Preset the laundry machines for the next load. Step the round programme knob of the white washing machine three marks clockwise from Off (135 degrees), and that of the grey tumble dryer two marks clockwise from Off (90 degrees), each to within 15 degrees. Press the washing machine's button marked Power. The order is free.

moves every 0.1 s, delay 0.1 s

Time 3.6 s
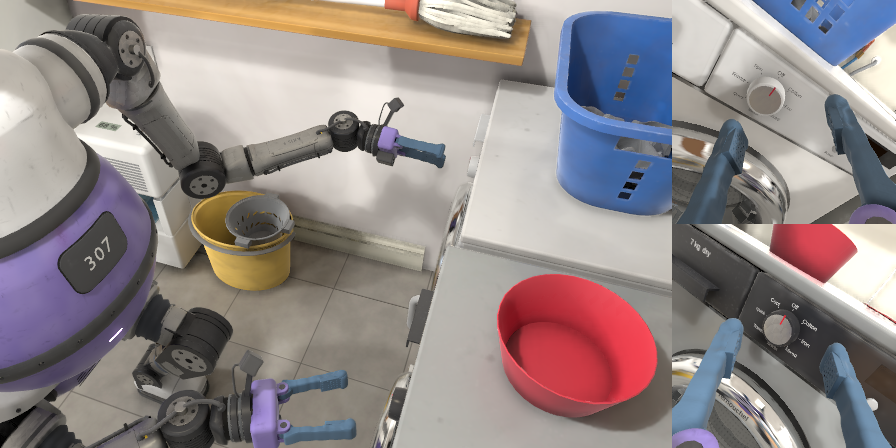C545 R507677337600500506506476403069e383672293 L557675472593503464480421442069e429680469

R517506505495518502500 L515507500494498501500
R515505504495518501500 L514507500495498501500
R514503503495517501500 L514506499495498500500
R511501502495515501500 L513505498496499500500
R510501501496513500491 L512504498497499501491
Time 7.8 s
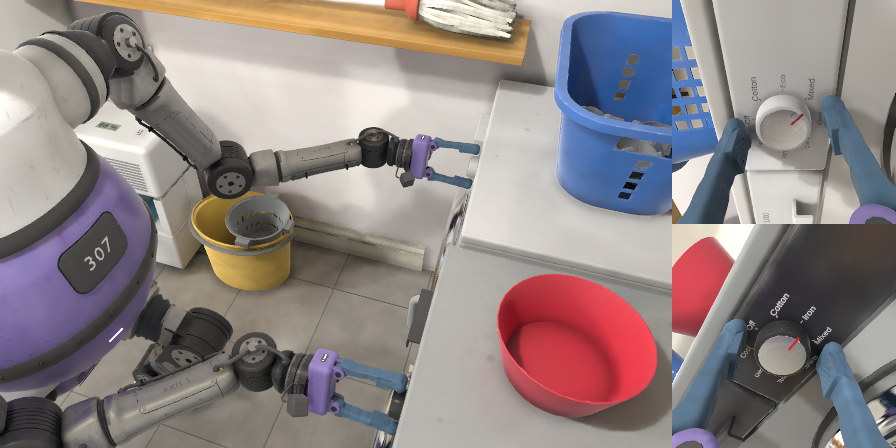C545 R522680338595500468489594467063e396676323 L572679470595500467492597478063e443675465

R499500501 L499500500
R491500504e496501494 L494501501501501502500
R481499507500500501537e488504493 L488501501502501505500
R471497511 L483501498503502508500
R464494513 L479503493503503510500e479506514
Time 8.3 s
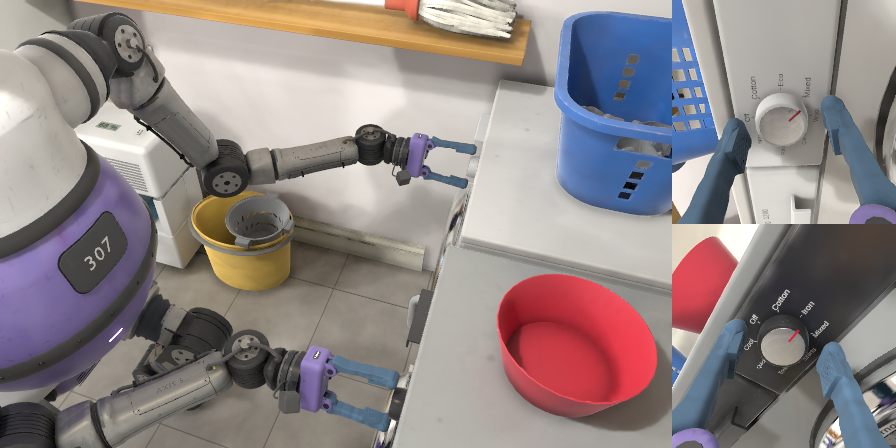C545 R518679339595500468488594467063e394677321 L570680470594504467488597479063e440676467

R464492513 L478504485503503511500
R468490512 L479504477504503511460
R477490509e488502494 L481504470505504512460
R486493505e498498488 L483505464504504513460
R494497502e501498491 L488506461504503514500
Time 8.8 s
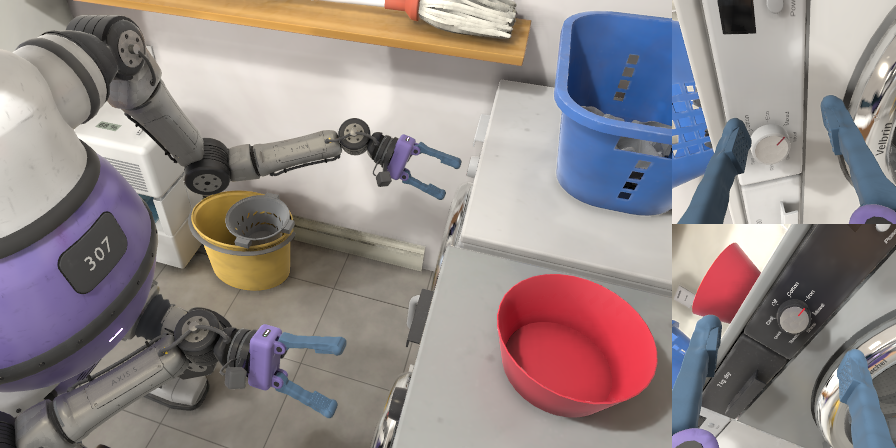C545 R500675345595501468488594467100e380682320 L558682460589526462467594488062e430679471

R498498501 L493506462505503514460
L499505465505504514476e518497483
L505504470505504513500e524494485
L509503479504503511500e525492491
L510502488503502508500e522491495
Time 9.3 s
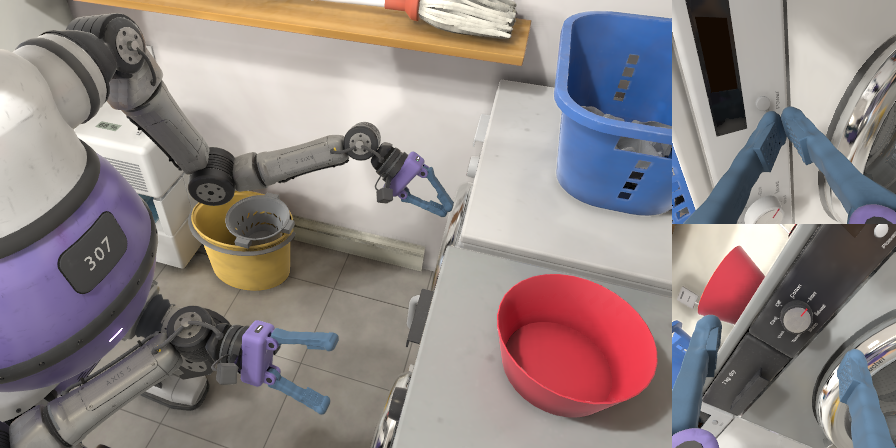C545 R498674346595501468488594467100e381681318 L556684440576551460443582498000e437678463

L509501494502501505500e516493497
L508500496e510495498
L507500498e506497498
L506499498
R500501500
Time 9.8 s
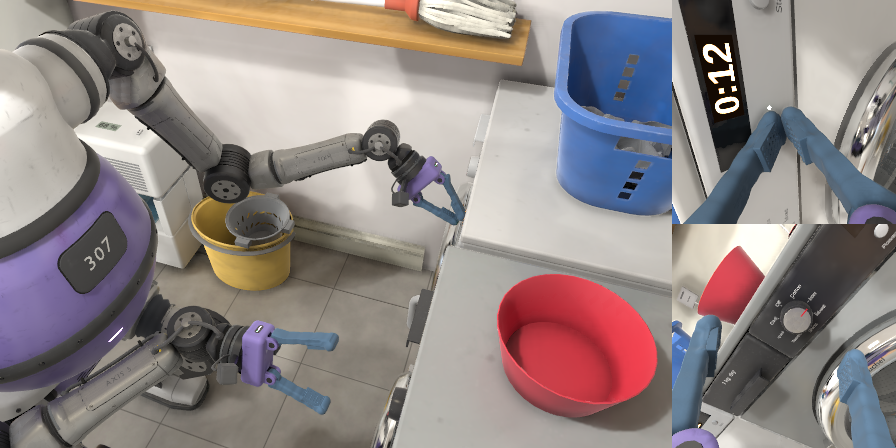C545 R498674346595500468488594467100e381681318 L561685436571559461436577502000e445675461

hold
hold
hold
L496499502
L485499506
L472497511e475510508
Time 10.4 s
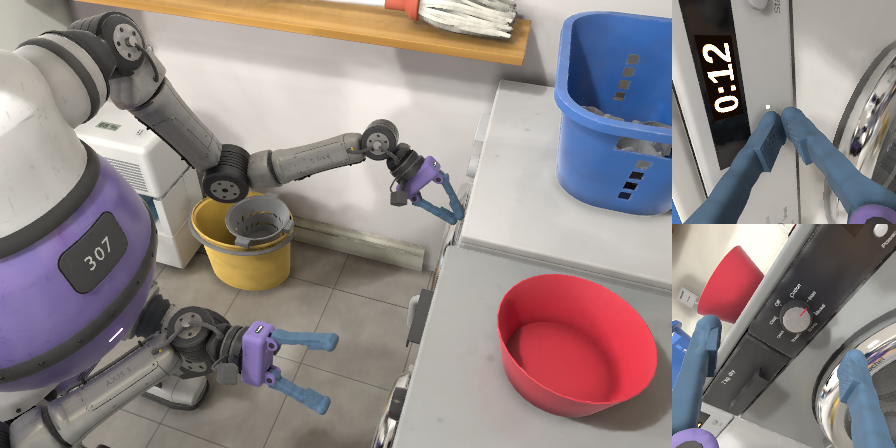C545 R498674346595501468488593467100e381681318 L559685437571559461437577501000e444676461

L464495514500500500540e469511510
L464492513500501500540e470509511
L468490511500501500540e474507510
L476491508499500500540
L485493506499500500540
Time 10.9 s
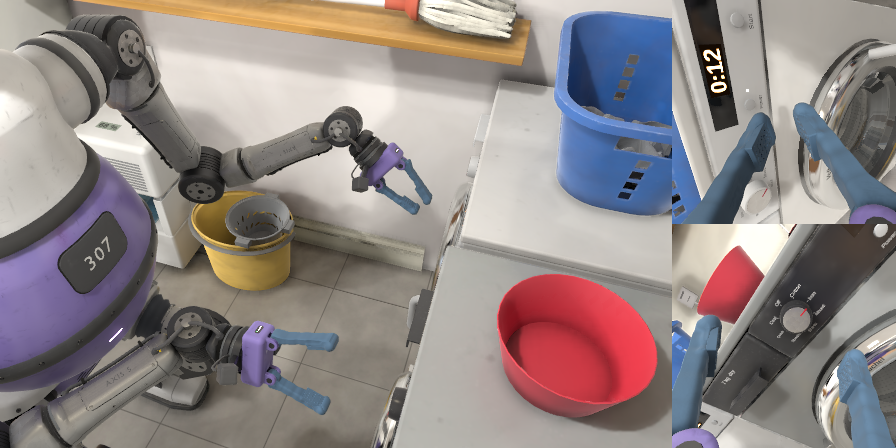C545 R498674346595500468488593467100e381681318 L541681443571559461437578502031e429680466

L493496503500500500540
L497499501500500500540
L500500500500500500523
hold
hold
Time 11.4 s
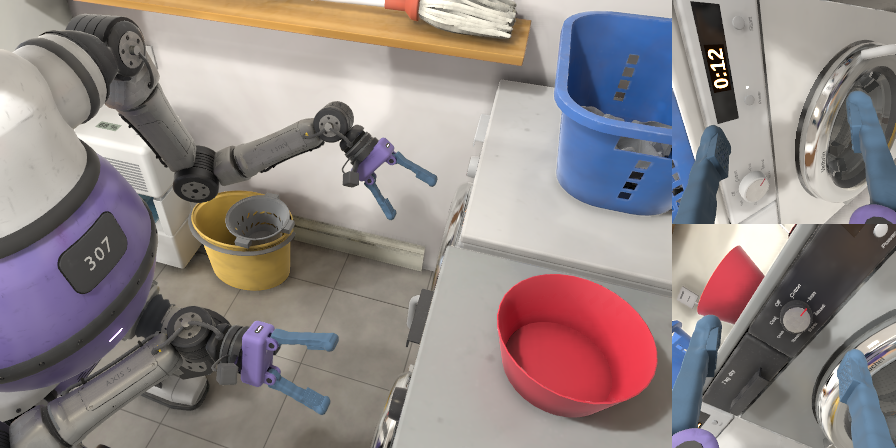C545 R498674346595500468488593467100e381681318 L538680444571558461437578501100e426681468

hold
hold
hold
hold
hold
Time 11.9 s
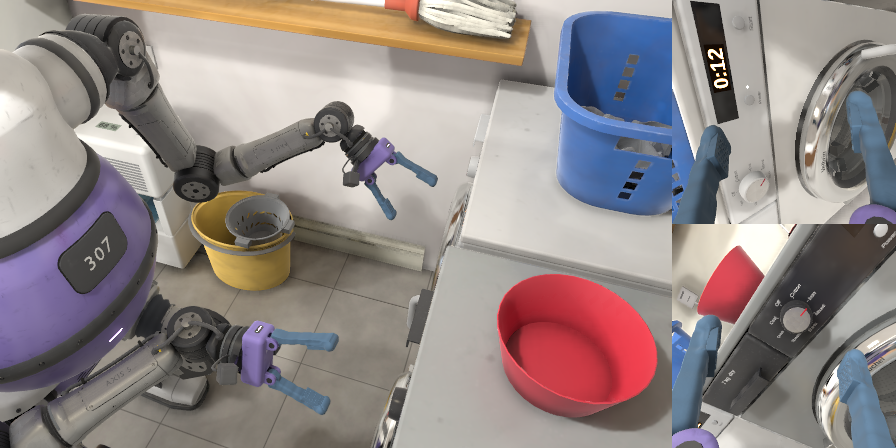C545 R498674346595500468488593467100e381681318 L538680444571558461437578501100e426681468

hold
hold
hold
hold
hold
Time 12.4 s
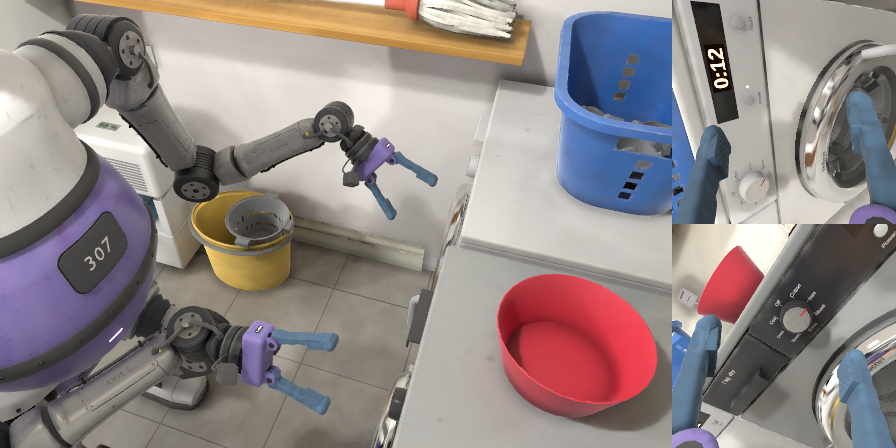C545 R498674346595500468488593467100e381681318 L538680444571558461437578501100e426681468

done
